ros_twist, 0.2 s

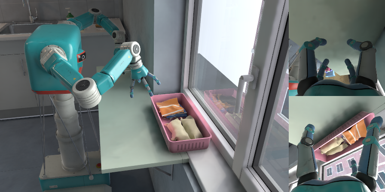R 463 -358 200, 31 0 -95, 93 20 30, 126, tips 0 -73 123, 92 0 112, 0 73 123, -96 0 108. L 371 246 89, -1 -35 -94, 85 49 -19, 69, tips 0 41 123, 42 0 123, 0 -41 123, -41 0 123. Base. Camera 305 -1492 768, 12 88 -47, 99 -14 -1

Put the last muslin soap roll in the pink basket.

right_twist: {linear: {x: -0.087, y: 0.079, z: 0.026}, angular: {x: -0.02, y: -0.10, z: 0.12}}
right_gripper: {position: 0.126}
right_thumb: {thumb_x: 0.000, thumb_y: 0.000, thumb_z: 0.000}
right_index: {index_x: 0.000, index_y: 0.000, index_z: 0.000}
right_middle: {middle_x: 0.000, middle_y: 0.000, middle_z: 0.000}
right_ring: {ring_x: 0.000, ring_y: 0.000, ring_z: 0.000}
left_twist: {linear: {x: 0.000, y: 0.000, z: 0.000}, angular: {x: 0.00, y: 0.00, z: 0.00}}
left_gripper: {position: 0.070}
left_thumb: {thumb_x: 0.000, thumb_y: 0.000, thumb_z: 0.000}
left_index: {index_x: 0.000, index_y: 0.000, index_z: 0.000}
left_middle: {middle_x: 0.000, middle_y: 0.000, middle_z: 0.000}
left_ring: {ring_x: 0.000, ring_y: 0.000, ring_z: 0.000}
cmd_vel: {linear: {x: 0.000, y: 0.000}, angular: {z: 0.00}}
